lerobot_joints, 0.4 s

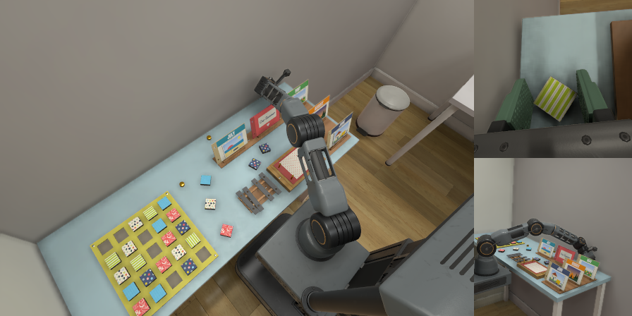R joints 25 61 54 -52 50 -92, 625 -396 32, 7 -71 -70, -99 -10 0, 53. Torso joints 392. Base. Camera 143 387 920, 34 -37 -86, -68 -73 5
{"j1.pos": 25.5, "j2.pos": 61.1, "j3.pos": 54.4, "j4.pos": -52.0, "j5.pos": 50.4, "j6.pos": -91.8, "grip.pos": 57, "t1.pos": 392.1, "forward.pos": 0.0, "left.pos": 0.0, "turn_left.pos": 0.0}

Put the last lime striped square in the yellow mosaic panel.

{"j1.pos": 25.3, "j2.pos": 52.0, "j3.pos": 59.5, "j4.pos": -49.2, "j5.pos": 50.2, "j6.pos": -98.6, "grip.pos": 52, "t1.pos": 392.2, "forward.pos": 0.0, "left.pos": 0.0, "turn_left.pos": 0.0}
